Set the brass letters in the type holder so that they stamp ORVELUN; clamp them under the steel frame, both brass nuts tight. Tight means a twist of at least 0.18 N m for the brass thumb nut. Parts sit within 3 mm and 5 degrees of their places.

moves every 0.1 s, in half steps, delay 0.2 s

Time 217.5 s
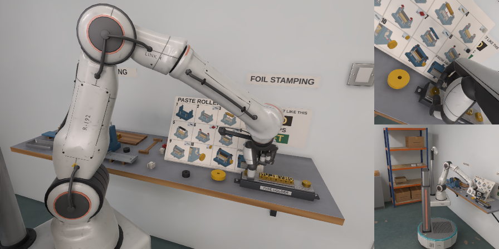C519 R560604411501600502539498592007t521546654i526585655m509564589r485560580l469560573e462493357

R496502501500532500500
R496502501500532500500
R493502501500532500500t508517492i501488494
R494502500499532499500
R496502501499532499500
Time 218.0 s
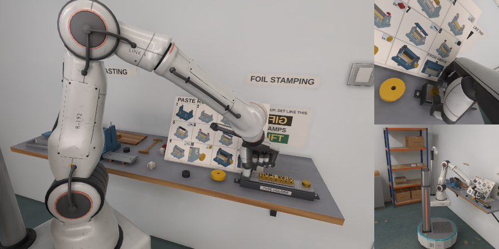C519 R560604410502600502564497577007t520546654i526585655m509564589r486561579l469560572e455491356

R496502501500532500500
R496502501500530500500
R496502501500530500500t509516493i502488495
R496502501500528500500
R497504503499528501500
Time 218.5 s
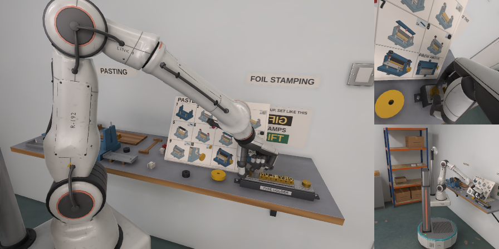C519 R560604410502600502583497556007t520546654i525585655m509564589r486561579l469560572e449490356

R496504504497526500500t510517492
R496504504499518499500
hold
hold
R499500501500500500500
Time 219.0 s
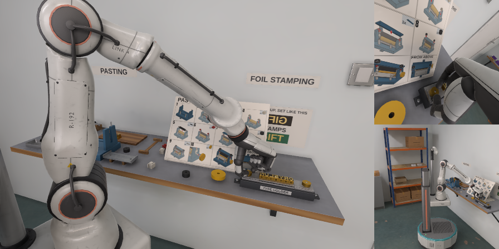C519 R560604409503600502593496535007t519546654i525585655m509564589r486561579l469560572e446490355

hold
Rt512517492
hold
R498500504t510516492i502489496
Rt506508496i501495498
R498500504t499500500i500501500
Rt500499500
Rt500498500i500502500
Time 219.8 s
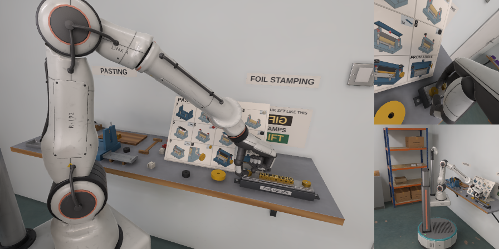C519 R560603409503600502593496536007t520546654i525584656m509564589r486561579l469560572e446490355

Rt501497500i500502500
Rt500496500i499504500
Rt500496500i499504500
Rt501498500m500499503r501499502l500499502
Rt503500500m500498509r501498506l500497504
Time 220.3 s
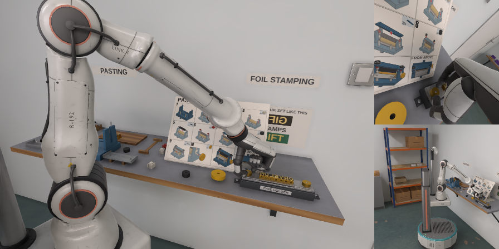C519 R560604410503600502593496535012t520543654i525588656m509564589r486561579l469560572e446490355

Rt504500500i500501501m500497511r500498505l501496506
Rm500499510r499498509l501498507
Rt502500500m500500507
Rm500501505r500499506l500501504
Rr500500503l501500502
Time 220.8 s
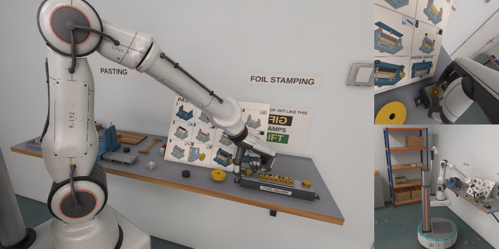C519 R560604410503600502593497535014t523541654i525591656m509561600r486558587l469556579e446490355

R499500501499494501500r500500503l501500502
R497502503499482501500
R497502503499476501500l500500501
R499500501500474500500
R499498501500472500500
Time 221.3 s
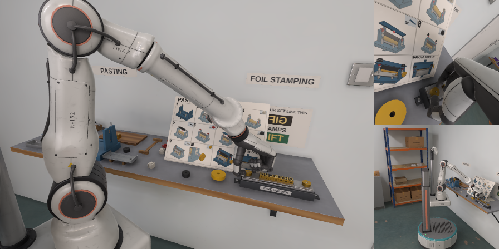C519 R560604410503600501591497541015t524541654i525591657m509562605r486557594l470556584e447490356

R500498500500470500500
R500498500501466501500
R500498500503464500500
R501498501503466500500
R501498501500464500500
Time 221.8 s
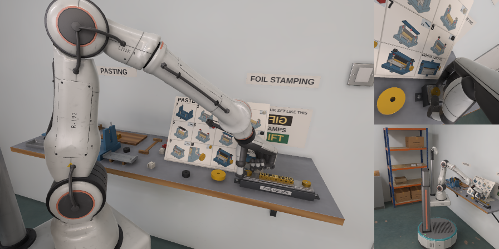C519 R559604411502600501576498565015t524541654i525591657m509562605r486557594l469556584e450490356

R500498500500464500500
R499498499501466501500
R499498499501464501500
R500500500500464500500
R500500500499466501500
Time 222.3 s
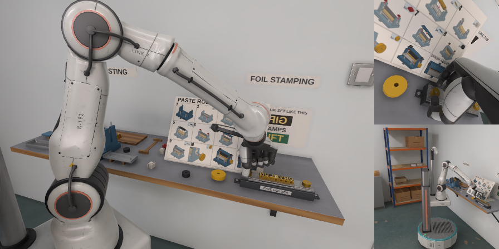C519 R560603411502600502550497586015t524541654i525591657m509562605r486557594l469556584e457492356

R499500499500474503500
hold
R500498500500498500500
hold
hold
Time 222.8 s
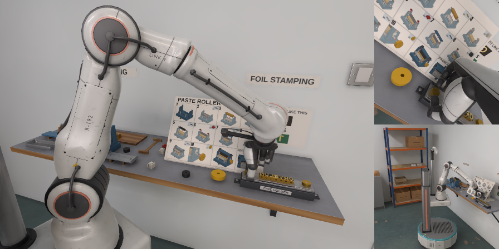C519 R560603411501600502526497596015t524541654i525591657m509562605r486557594l469556584e465494357

R499500499500486500500t500502500i500499500
R499500499500472500500t500504499i500496499m500500498r500500497l501500498
R500500500500468500500t500501500i500499500m499500500r500500499l501500500
R500500500499468501500r500500501
R500502500499470501500m500500502
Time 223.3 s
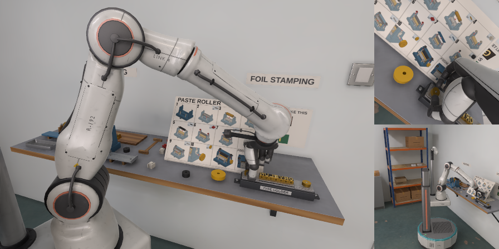C519 R560604411502600502516497599012t524543654i525590656m509562605r486557593l469556584e468495358

R500502500501474501500l500500501
R499500501501486501500
R500500500
hold
R499500499500500500500
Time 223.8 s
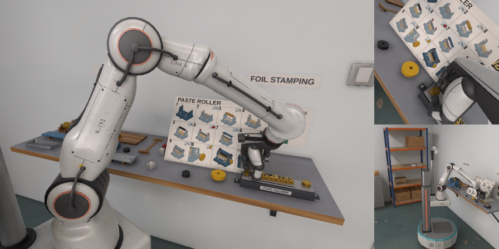C519 R560604412501600503492498600012t524542654i525590657m509562606r486557594l470556585e475498359

hold
Rt500503500i500497500
Rt500505500i500495500
Rt501500500i500495500
Rt500499500i500498500
Rt501505498i501495497m500500498r500500498l501500499
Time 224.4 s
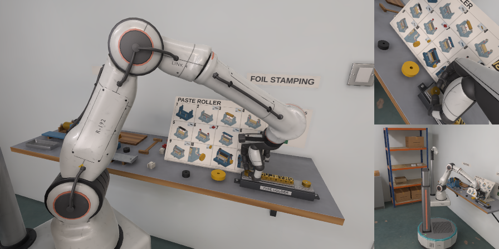C519 R560604411501600502492498600009t524544655i525588657m509562606r486557594l470556585e475498359

Rt501512495i502489494m500499495r500500496l501500496
Rt502517493i503485492r500500496
Rm500500495r500500496l501501496
Ri503485493m500500495r500500496l501501496
Rm500500496r500500496
Rt501516494m500500496r500501496l500501497
